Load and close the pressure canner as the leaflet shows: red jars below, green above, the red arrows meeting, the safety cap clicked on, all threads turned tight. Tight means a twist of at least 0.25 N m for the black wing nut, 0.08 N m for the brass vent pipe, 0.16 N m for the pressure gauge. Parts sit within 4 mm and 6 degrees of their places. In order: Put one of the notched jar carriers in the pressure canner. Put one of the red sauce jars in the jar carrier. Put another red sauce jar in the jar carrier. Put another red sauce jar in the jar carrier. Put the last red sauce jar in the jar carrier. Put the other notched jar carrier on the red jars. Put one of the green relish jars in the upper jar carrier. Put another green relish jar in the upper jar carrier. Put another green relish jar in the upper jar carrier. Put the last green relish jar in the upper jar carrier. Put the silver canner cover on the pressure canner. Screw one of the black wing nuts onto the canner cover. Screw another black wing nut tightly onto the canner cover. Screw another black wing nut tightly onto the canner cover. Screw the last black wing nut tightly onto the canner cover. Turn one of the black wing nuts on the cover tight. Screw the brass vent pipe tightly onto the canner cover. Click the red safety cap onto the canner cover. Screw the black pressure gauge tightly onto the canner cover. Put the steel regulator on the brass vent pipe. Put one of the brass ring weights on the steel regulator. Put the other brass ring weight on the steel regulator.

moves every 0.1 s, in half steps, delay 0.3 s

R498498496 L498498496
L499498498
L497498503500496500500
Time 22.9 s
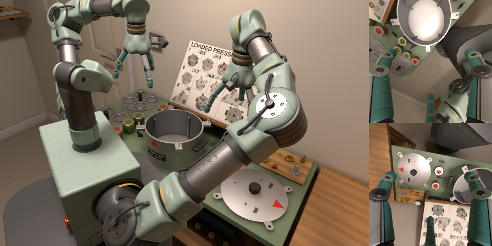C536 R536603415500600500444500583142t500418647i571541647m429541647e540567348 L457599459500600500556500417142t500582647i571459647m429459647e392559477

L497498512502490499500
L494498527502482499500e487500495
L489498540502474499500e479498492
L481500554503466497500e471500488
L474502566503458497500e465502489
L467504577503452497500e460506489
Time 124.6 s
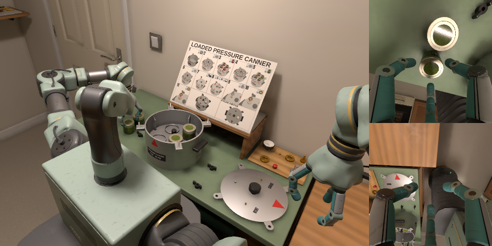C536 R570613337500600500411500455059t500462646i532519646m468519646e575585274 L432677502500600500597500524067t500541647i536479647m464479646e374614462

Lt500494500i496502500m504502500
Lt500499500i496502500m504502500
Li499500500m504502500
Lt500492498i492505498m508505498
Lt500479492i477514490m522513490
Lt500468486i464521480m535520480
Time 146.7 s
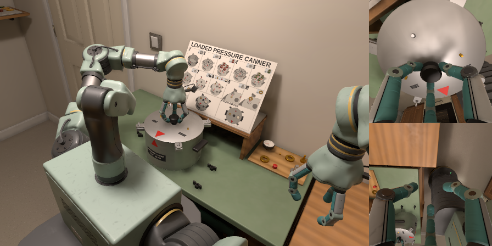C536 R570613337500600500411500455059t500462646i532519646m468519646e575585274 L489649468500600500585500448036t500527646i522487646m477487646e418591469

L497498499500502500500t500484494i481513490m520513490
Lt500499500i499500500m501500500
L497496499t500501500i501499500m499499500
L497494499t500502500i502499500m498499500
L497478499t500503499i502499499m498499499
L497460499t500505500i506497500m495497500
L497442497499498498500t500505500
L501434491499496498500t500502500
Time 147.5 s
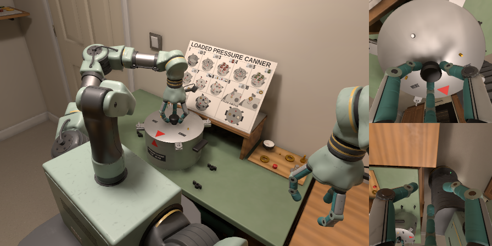C536 R570613336500600500411500455059t500462646i532519646m468519646e575585274 L489649468500600500585500447042t500530647i524486647m475485647e418591469

L515442463500490500500t500501500
L534454431500486500500
L549474401501484502500i501500500
L556488387500484500500
L558508380500484500500
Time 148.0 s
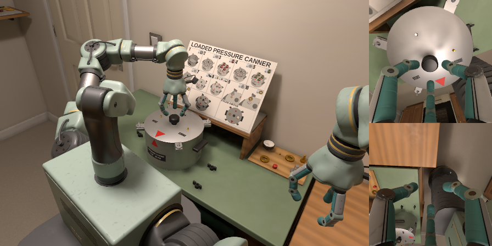C536 R570613336500600500411500455059t500462646i532519646m468519646e575585274 L489639466501600500586499449052t500535646i529483646m470483647e418585467

L556522381499484498500
L551544389498482501500
L547564400497482499500
L541586413498482501500
L535600424499484498500
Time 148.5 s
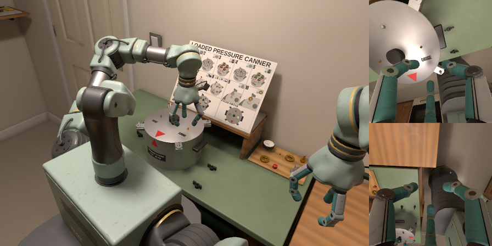C536 R570613336500600500411500455059t500462646i532519646m468519646e575585274 L501637443500600501592500460053t500535646i530483646m470483647e434582464

L528608434499484498500
L525614442499484498500
L520618450499484498500
L516622461500488500500
L511612474500492500500
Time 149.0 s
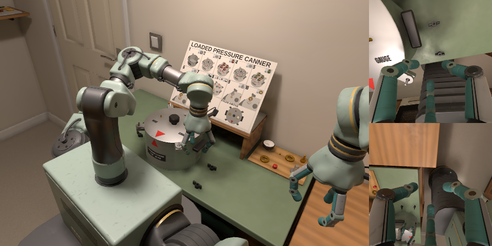C536 R570613336500600500411500455059t500462646i532519646m468519646e575585274 L510655425500600500596500471053t500535646i530483646m470483647e452591464

L504594483
L499560494
L497528497
hold
hold
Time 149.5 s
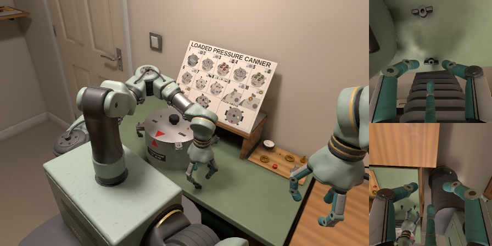C536 R570613336500600500411500455059t500462646i532519646m468519646e575585274 L514680417499600500598501479053t500535646i530483646m470483647e463607464

hold
hold
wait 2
L498496501
hold
hold
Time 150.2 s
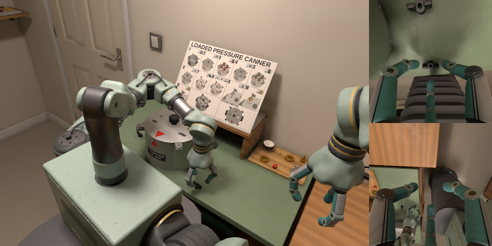C536 R570613336500600500411500455059t500462646i532519646m468519646e575585274 L514683417500600500598500479053t500535646i530483646m470483647e464610464

L498508501t500496500i496502500m504503500
L496518502499500498500
L496528502t500496500i496502500m504503500
L496528502t500496500i496502500m505502500
L498530501t500496500i496502500m505502500
L497528499t500496500i496502500m505502500
L497518499t500496500i496502500m504503500
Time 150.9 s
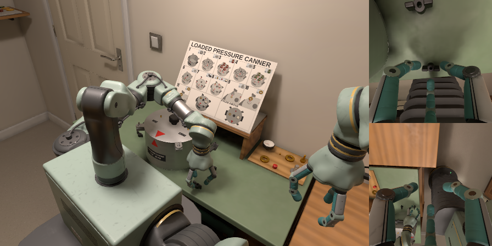C536 R570613336500600500411500455059t500462646i532519646m468519646e575585274 L514687417500600500598500480044t500530646i526485646m474486647e464612464

L497508499t500496500i496502500m504503500
Lt500496500i496503500m504503500
Lt500496500i496503500m505502500
Lt500496500i496503500m505502500
Lt500496500i496502500m505503500
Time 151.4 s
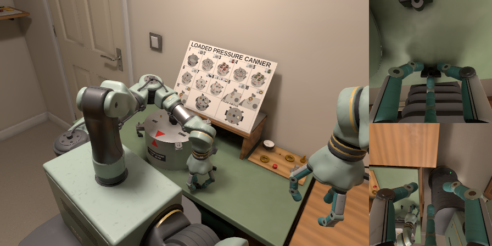C536 R570613336500600500411500455059t500462646i532519646m468519646e575585274 L514691417500600500598500480030t500524646i520488646m481489647e464615464

Lt500496500i496502500m505503500
Lt500496500i499500500m500500499
Lt500499500i498501499m503502499
Lt500495498i492504496m509506495
Lt500491495i486507492m516510491
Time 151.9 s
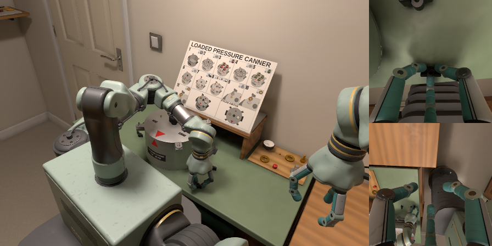C536 R570613336500600500411500455059t500462646i532519646m468519646e575585274 L514691417500600500598500479020t500519647i516491647m485491648e464615464

L497496499t500488494i484508491m519511489
L497494499i487505493
L497486499i488504494
L497466499t500492496i490502496m515510491
L497438499t500494497i492500498m513509493
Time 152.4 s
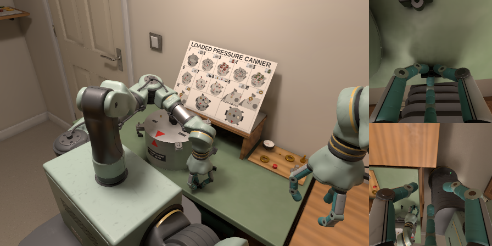C536 R570613336500600500411500455059t500462646i532519646m468519646e575585274 L514691417500600500598500480014t500516645i512495644m487492647e464616464

L496404502
L494378502
L489362505
L481358510
L469362520
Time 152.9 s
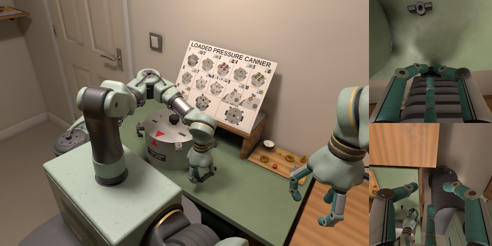C536 R570613336500600500411500455059t500462646i532519646m468519646e575585274 L514680417501600500598499479014t500516645i513494645m486492647e463610464

L455368528i491500496m514510492
L434388543
L417414555m514510491
L413448556t500493497i491499497m515510491
L423474550
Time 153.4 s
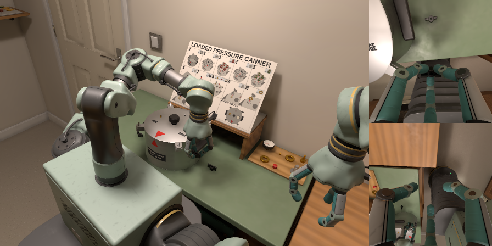C536 R570613336500600500411500455059t500462646i532519646m468519646e575585274 L509651421501600500598499479014t500516645i512494645m486492647e454591463

L449490533i492499497
hold
hold
hold
hold
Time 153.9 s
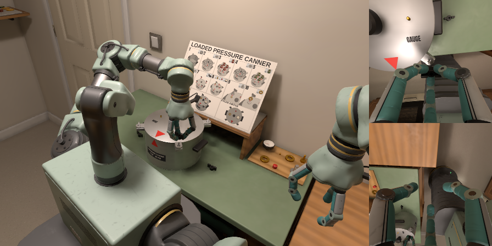C536 R570613336500600500411500455059t500462646i532519646m468519646e575585274 L494643431501600500598499480014t500516645i512494645m486492647e434586466

hold
L496502502
L498506501498500501500
L499510503496500502500
L499512503494500502500
L499512503494500501500t499493497i493498498
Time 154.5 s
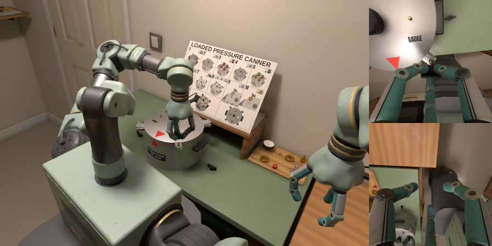C536 R570613336500600500411500455059t500462646i532519646m468519646e575585274 L494643431500600500598500479014t500516645i512494645m486492647e433586466

L499512503
L499512503496500500500
L499512503
L498512501498500501500
L498512501498500501500
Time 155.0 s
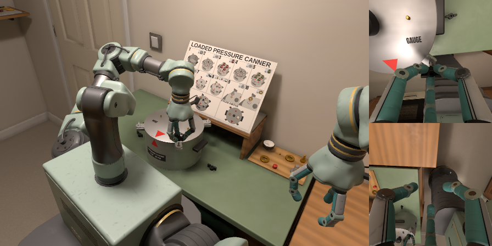C536 R570613336500600500411500455059t500462646i532519646m468519646e575585274 L494646432499600496598500479014t500516645i512493645m486492647e433588467

L497512499
L497514499
L497514499
L497512499
L497512499
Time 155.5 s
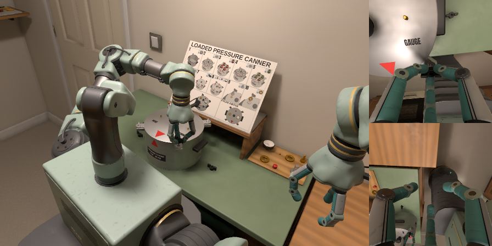C536 R570613336500600500411500455059t500462646i532519646m468519646e575585274 L495648432499600495598500479014t500516645i512493645m486492647e433590468

L496508500
hold
L497500499t499494497m516512490
Lt499493497m516512489
Lt499495497i494498498m514511491
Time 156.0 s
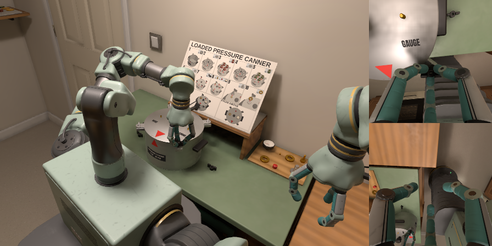C536 R570613336500600500411500455059t500462646i532519646m468519646e575585274 L495652432499600495598500480014t500516645i512493645m486492647e433592469

Lt499494497i492499497m515511490
Lt499496498i495499498m510508494
L497498499500502500500t500499500i499500500m503502499
Lt500501500i501499500m499499500
L493494499504500498500t500502500i502498500m498499500
L490490496508498499500t500504500i503498500m498499500
L483488496510498498500t500506500i506496500m495497499
L479488492t500516501i515491501m488493500
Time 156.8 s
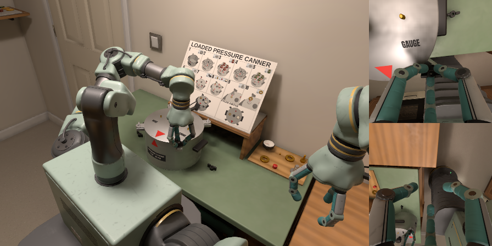C536 R570613336500600500411500455059t500462646i532519646m468519646e575585274 L495652432499600495598500479017t500517646i513493645m484491647e434592469

L469492478504500498500t500517500i516489501
L458494468t500515500
L445498473t500509499i503497500
L440498493i499501500
L446498521t500498499
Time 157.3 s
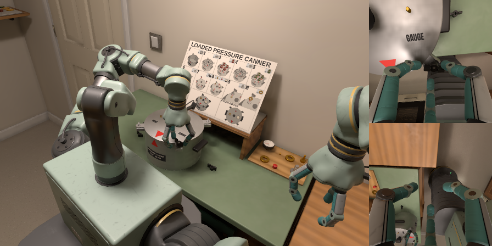C536 R570613336500600500411500455059t500462646i532519646m468519646e575585274 L491650431500600500598500480050t500536646i529484646m473485647e432590468

L460498543t500494500i498501500
L486498558t500491500
L514500559t500491500
L543500549t500493500
L556502524
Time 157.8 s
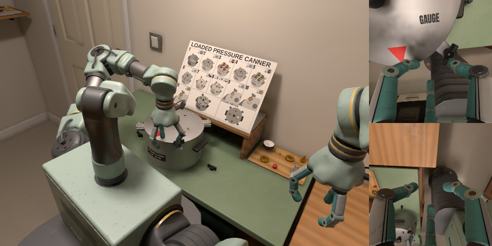C536 R570613336500600500411500455059t500462646i532519646m468519646e575585274 L481650431500600499598500479056t500542646i529483646m472484647e423591469

L557500491t500500501
L545498463t500503501
L520498444t500505502
L494498440
L464498452t500505501
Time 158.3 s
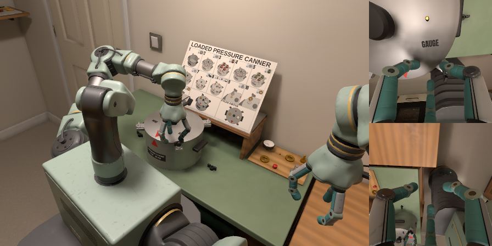C536 R570613337500600500411500455059t500462646i532519646m468519646e575585274 L489650438500600499598500480047t500529645i529483646m472484647e426592469

L447498473
L440498502
L446498525
L465498545t500497499
L489500557t500495499
